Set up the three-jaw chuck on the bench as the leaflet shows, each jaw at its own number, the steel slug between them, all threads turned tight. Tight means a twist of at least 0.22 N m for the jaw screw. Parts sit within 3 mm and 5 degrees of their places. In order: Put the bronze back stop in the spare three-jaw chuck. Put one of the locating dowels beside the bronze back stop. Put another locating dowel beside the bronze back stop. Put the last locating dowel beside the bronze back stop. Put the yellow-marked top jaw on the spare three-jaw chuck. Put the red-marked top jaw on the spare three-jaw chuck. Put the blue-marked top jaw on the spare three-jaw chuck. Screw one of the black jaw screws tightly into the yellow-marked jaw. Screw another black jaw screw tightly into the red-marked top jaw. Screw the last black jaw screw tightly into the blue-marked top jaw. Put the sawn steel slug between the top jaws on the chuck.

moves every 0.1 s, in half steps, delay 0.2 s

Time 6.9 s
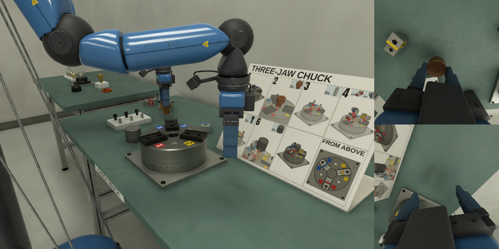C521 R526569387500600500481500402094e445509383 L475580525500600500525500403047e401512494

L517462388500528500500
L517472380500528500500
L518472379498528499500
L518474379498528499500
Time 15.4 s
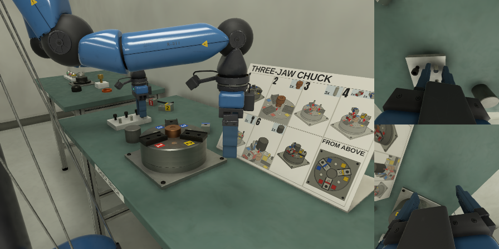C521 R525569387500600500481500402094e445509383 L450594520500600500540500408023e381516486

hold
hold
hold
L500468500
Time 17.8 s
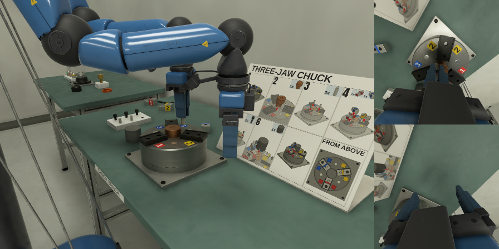C521 R526569386500600500481500402094e445509383 L499568430499600500454500411010e427499463

hold
hold
L499500502
hold
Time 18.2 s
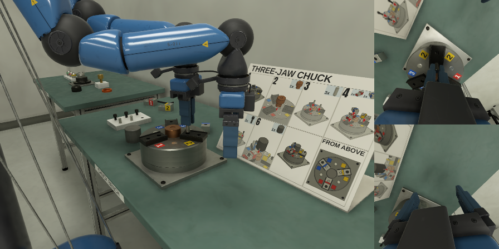C521 R525569387500600500481500402094e445509383 L500570428500600500452500412010e429497461

hold
L500502500
L499504502
L497504500
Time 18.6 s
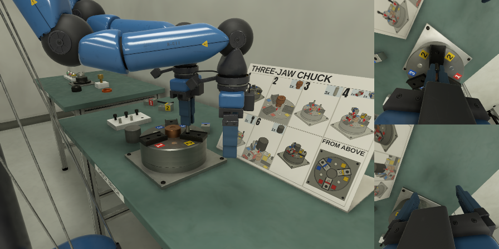C521 R526569387500600500481500402094e445509383 L501570427500600500452500412010e429497461

L497504500
L500504500
L500502500
L500502500
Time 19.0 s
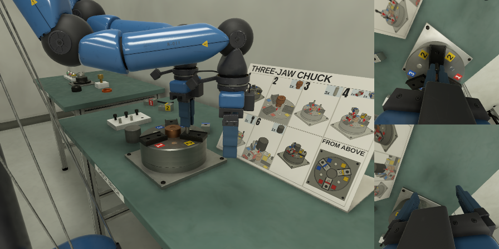C521 R525569387500600500481500402094e445509383 L500572428500600500452500412010e429496461

L500504500
L500502500
L500504500
L500508500
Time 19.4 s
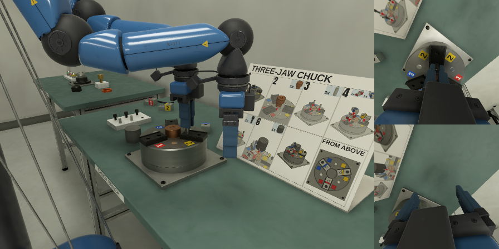C521 R526569387500600500481500402094e445509383 L500572428500600500452500412010e430496461

L500510500
L500510500
hold
hold
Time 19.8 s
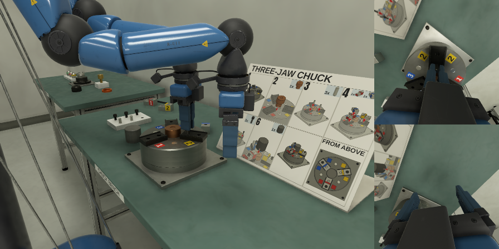C521 R525569387500600500481500402094e445509383 L500574428500600500452500412010e430496461

L500500500500502500512
hold
L500498500
hold
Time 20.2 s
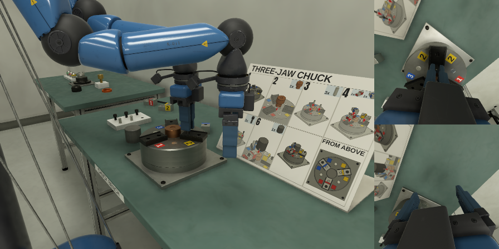C521 R525569387500600500481500402094e445509383 L500574428500600500451500413010e430496461

hold
hold
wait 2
L499476502500498500500
L494456508500496500508
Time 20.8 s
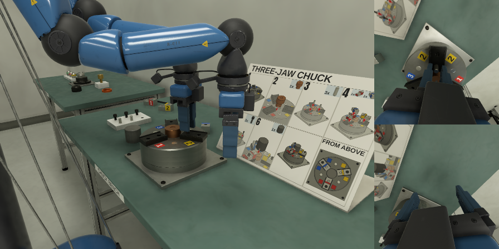C521 R525569387500600500481500402094e445509383 L500574428500600500451500413022e430496461

L480468527500492500500
L463492550500486500500
L448510573502478501500
L438518589502472501500
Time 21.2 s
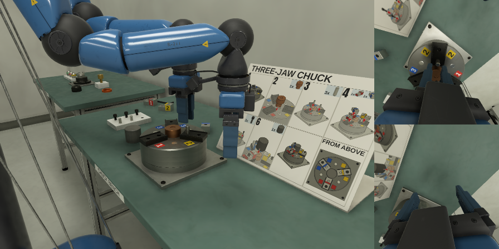C521 R526569386500600500481500402094e445509383 L499568430500600500454500411030e426499463

L434520595500470500500
L434520595500472500500
L434522595500472503500
L435522594502470501500
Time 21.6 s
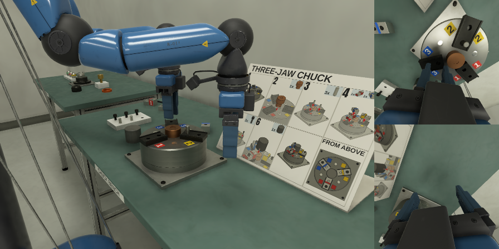C521 R525569387500600500481500402094e445509383 L484571451500600500475500403030e405511477

L433520592500470500500
L433520592500472500500
L435520594502472501500
L435520594502472501500
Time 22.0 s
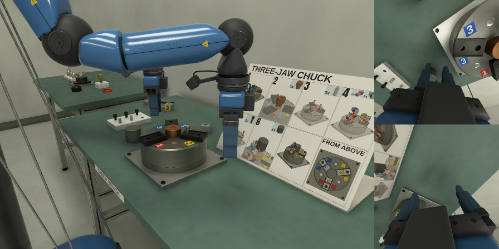C521 R526569387500600500481500402094e445509383 L469576472500600499497499400030e388515484

L435520594502472501500
L435520594503472500500
L435520594503470500500
L438520589502472501500
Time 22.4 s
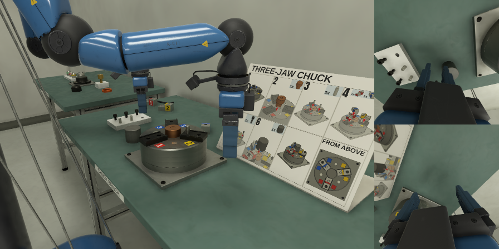C521 R525569387500600500481500402094e445509383 L454580493500600499519499402030e374516484

L450516573502478501500
L462510554502484501500
L480506530503492500500
hold
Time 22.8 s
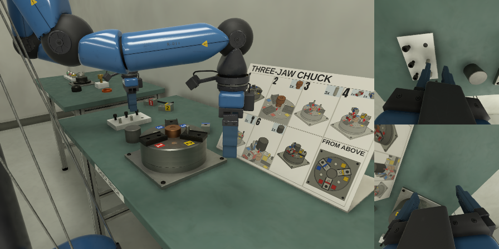C521 R525569387500600500481500402094e445509383 L442584510500600499538499407030e368515480

L502500501502500501500
hold
L500502500
L500518500
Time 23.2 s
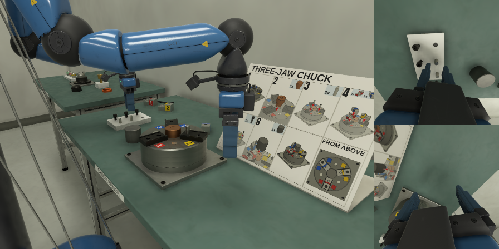C521 R525569387500600500481500402094e445509383 L440585513500600500540500408030e368515480

L500536500
L502542501
L500538500
L499522502
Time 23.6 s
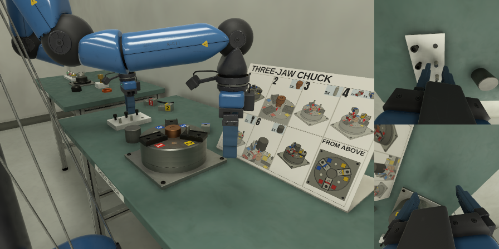C521 R525569387500600500481500402094e445509383 L440590513499600500540500408030e370515481

hold
L500498500
L498498499500500500470
hold
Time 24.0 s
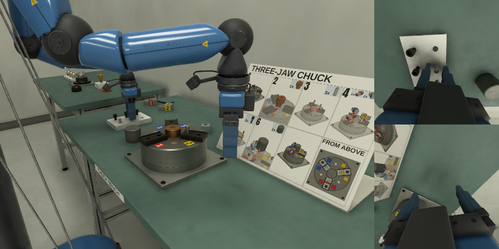C521 R525569387500600500481500402094e445509383 L440594513499600500540500408030e370515481

L500500500
hold
hold
hold
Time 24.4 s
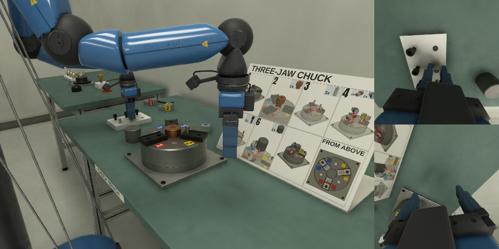C521 R525569387500600500481500402094e445509383 L440594513499600500540500408011e370515481

hold
hold
L501466498
L505434494500502500500
L513430470500510500500
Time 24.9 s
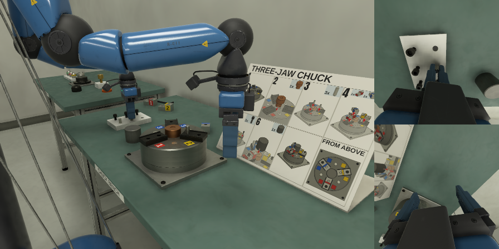C521 R525569387500600500481500402094e445509383 L440591513500600500540500408010e369515481

L523440442500518500500
L536456415499524502500
L546470395497530500500
L552478387497534500500
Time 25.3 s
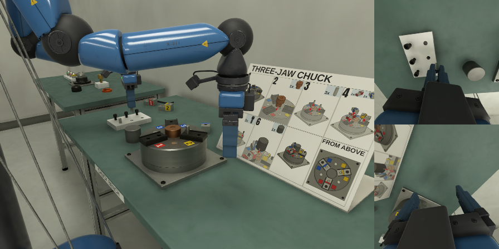C521 R525569387500600500481500402094e445509383 L446578501499600501528501404010e368515482

L552478384498536499500
L551478386498536499500
L549478384497534500500
L549478384497534500500
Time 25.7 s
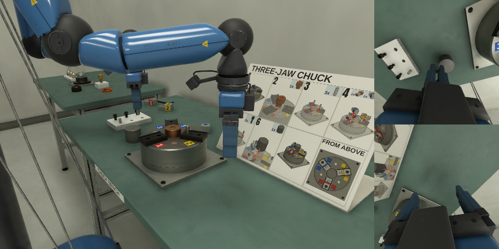C521 R526569387500600500481500402094e445509383 L457573476500600501502501400010e378516485

L551478386499534502500
L552484384499534502500
L552490384497534500500
L551496386498534499500
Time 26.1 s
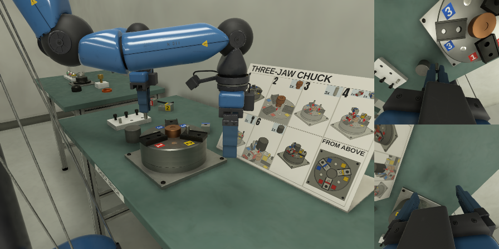C521 R525569387500600500481500402094e445509383 L468569451499600501476500403010e394514479

L546500392498532499500
L535506416498526499500
L522510447498516499500
L511508476498508499500
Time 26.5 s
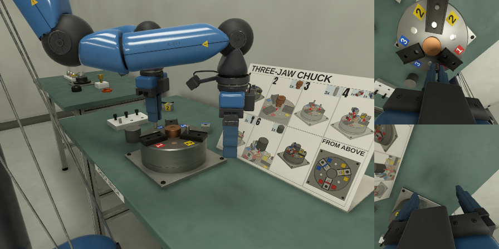C521 R526569386500600500481500402094e445509383 L478569429500600500455500411010e409509468

hold
hold
hold
L498500499
